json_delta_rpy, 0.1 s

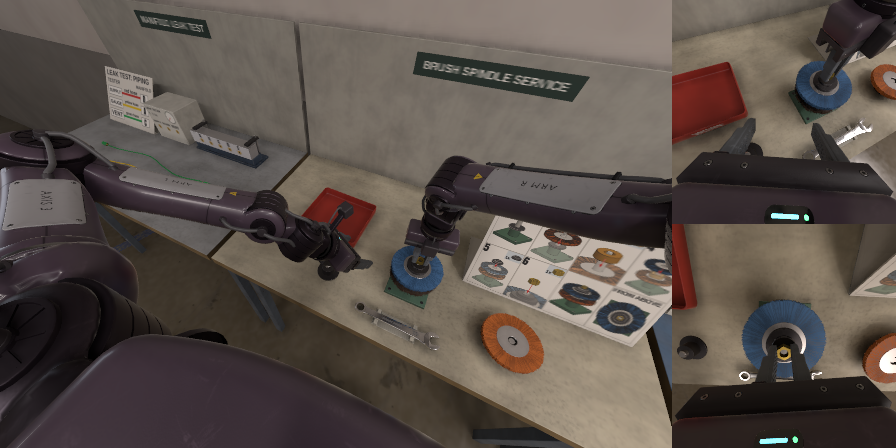R 543 -3 141, 0 0 -100, 13 -99 0, 18. L 465 150 180, 58 -33 -74, -50 -87 0, 80. Base. Camera 127 37 707, 57 29 -77, 45 -89 0

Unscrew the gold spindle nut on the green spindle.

{"right": {"rotation": {"roll": 0.0, "pitch": 0.0, "yaw": 12.1}, "grip": 0.10}}
